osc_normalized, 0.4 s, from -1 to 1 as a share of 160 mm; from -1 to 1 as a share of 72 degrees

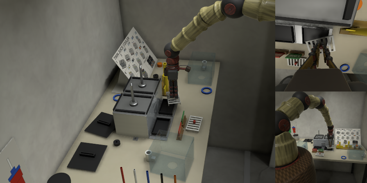R 714 238 92, 0 -1 -100, 73 -68 0, 12. Base. Camera -421 1152 1164, 70 -42 -58, -57 -82 -10

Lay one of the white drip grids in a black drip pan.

[0.013, 0.224, -0.063, 0.003, -0.001, -0.205, 0.89, 0.000, 0.000, 0.000]
